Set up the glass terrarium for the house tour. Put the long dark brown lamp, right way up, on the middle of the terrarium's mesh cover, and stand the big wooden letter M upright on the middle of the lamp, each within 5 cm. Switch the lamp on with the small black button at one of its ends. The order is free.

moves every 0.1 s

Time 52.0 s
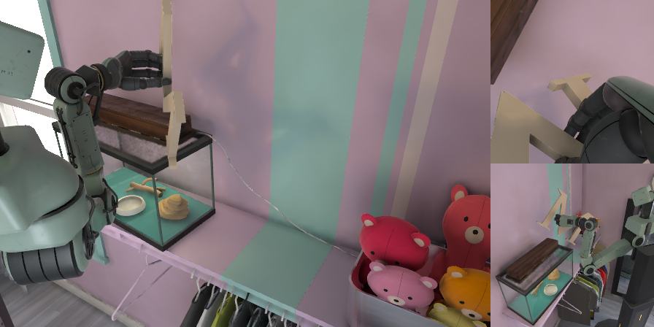C529 R443577517594514530471488595024t521534649i527577650m505577650r484576645e398654472

R453486533486485488500
R453491536486485488500
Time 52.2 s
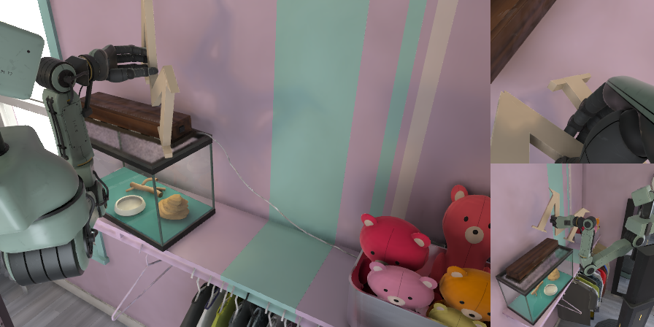C529 R432574525592509539461501592024t521534649i527577650m505577650r484576645e392649473

R454495537486484488500
R456501539486483489500
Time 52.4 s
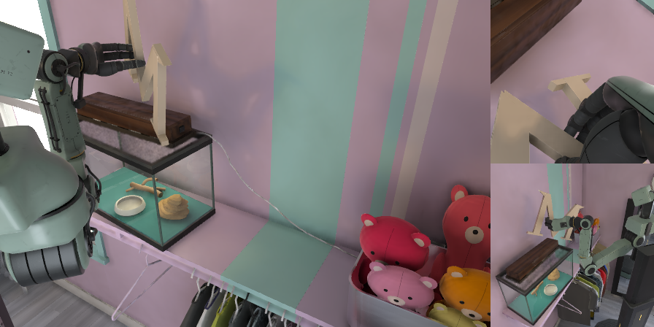C529 R424573531589506546453512588024t521534649i527577650m505577650r484576646e388645473

R458506541487483489500
R463512543488482489500
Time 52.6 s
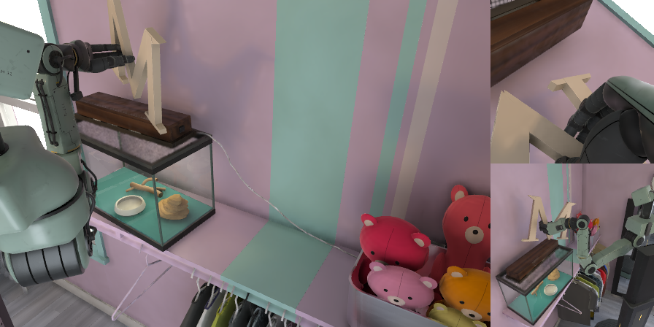C529 R414573541583504556445525579024t521534649i527577650m505577650r484576646e387643473

R467517543488482491500
R475521539489483493500
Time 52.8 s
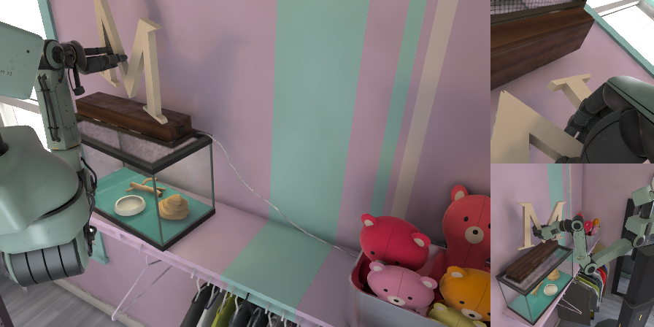C529 R403577553573504568436539566024t521534649i527577650m505577650r484576646e387641474

R482522534491485494500
R489519527493488495500
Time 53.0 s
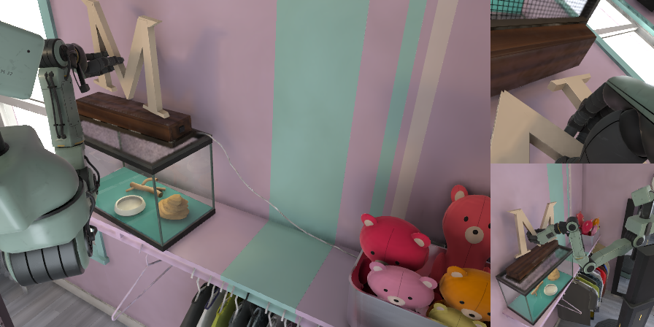C529 R398582561565505576431547556024t521534649i527577650m505577650r484576646e389641475

R493514519495491497500
R497508510t496536485m501488495r500495499
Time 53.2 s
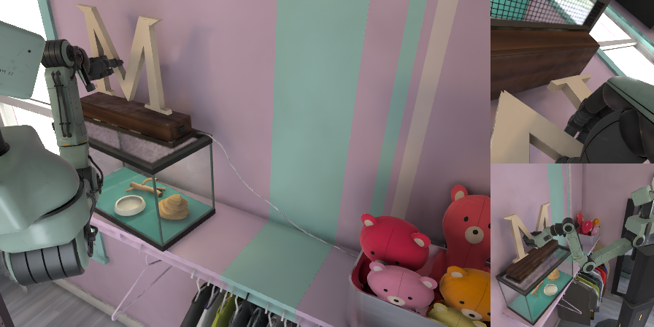C529 R396585565561506579430550550024t521534649i527577650m505577650r484576646e391641476

hold
hold
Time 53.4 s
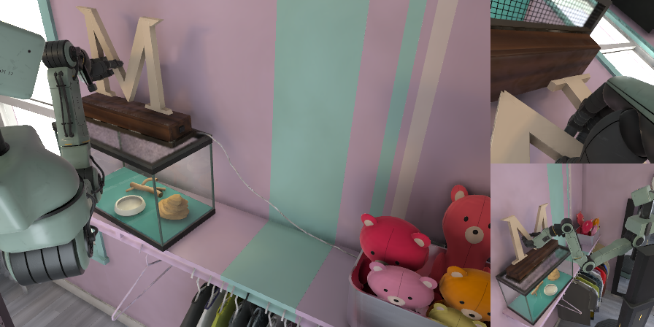C529 R395586567559507580429551548024t520534649i527577650m505577650r484576646e391641476

R501499498500499499500
R501500499
